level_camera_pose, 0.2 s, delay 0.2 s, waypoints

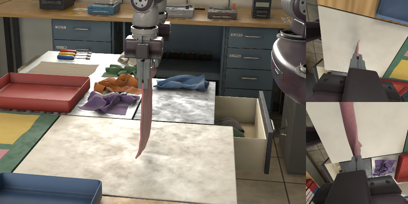R 9 395 1430, 0 100 0, -99 0 12, 6. L -19 396 1223, -1 100 1, -99 -1 12, 4. Base. Camera 1456, 1 34 94, 100 -2 0
R502599608500600500401500512006 L495599556499600501401499512004 B500500500

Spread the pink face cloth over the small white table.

R502599609500600500401500512007 L496599556499600500401499512000 B500508500
